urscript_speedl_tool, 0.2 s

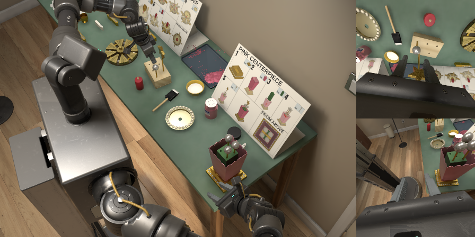R 54 1294 594, -54 57 62, 75 0 66, 45. L -199 1365 1281, 19 98 9, -43 0 90, 40. Base. Camera 1565, -5 82 57, 100 6 0

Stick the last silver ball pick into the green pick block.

speedl(in_tool([0.000, 0.000, 0.000, 0.00, 0.00, 0.00]), a=5) # right
rq_move(151) # right
speedl(in_tool([0.009, 0.005, 0.168, -0.01, -0.01, 0.00]), a=5) # left
rq_move(162) # left
set_base([0.000, 0.000, 0.00])
